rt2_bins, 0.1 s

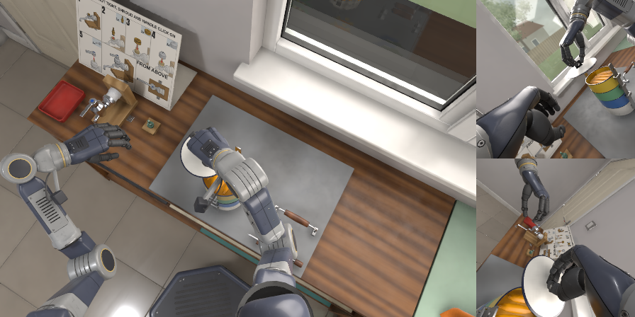R 477 -131 334, 28 0 -96, 77 59 23, 16, tips 14 31 124, 21 57 124, 4 67 126, -12 57 122, -27 60 110. L 532 84 306, 17 -42 -89, -35 82 -46, 29, tips 15 -25 124, 21 -69 126, 4 -69 125, -12 -70 121, -27 -71 109. Base. Camera 155 -157 1175, 33 -7 -94, -17 -99 1

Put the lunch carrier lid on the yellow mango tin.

0 124 121 128 128 129 142 251 128 128 128 128 128 128 128 128 128 128 128 128 128 128 128 128 128 128 128 128 128 177 128 128 128 128 128 128 128 128 128 128 128 128 128 128 128 128 128 128
